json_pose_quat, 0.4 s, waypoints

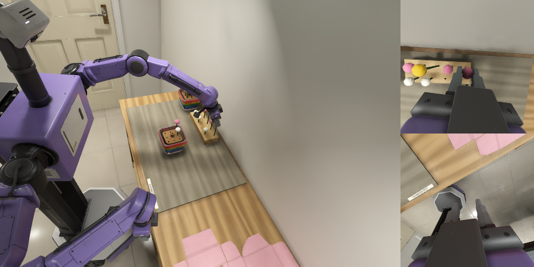R 409 -344 191, 0 0 -100, 2 -100 0, 40. L 732 223 158, 37 8 -93, 21 -98 0, 25. Base. Camera 485 -606 989, 13 66 -74, 99 -7 12
{"right": {"position": [0.409, -0.344, 0.191], "rotation": [0.000, -1.000, -0.011, 0.001], "gripper": 0.040}, "left": {"position": [0.732, 0.223, 0.158], "rotation": [0.021, -0.976, -0.102, -0.191], "gripper": 0.025}, "base": [0.000, 0.000, 0.000]}

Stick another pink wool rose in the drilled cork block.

{"left": {"position": [0.662, 0.193, 0.231], "rotation": [0.025, -0.973, -0.126, -0.191], "gripper": 0.022}}
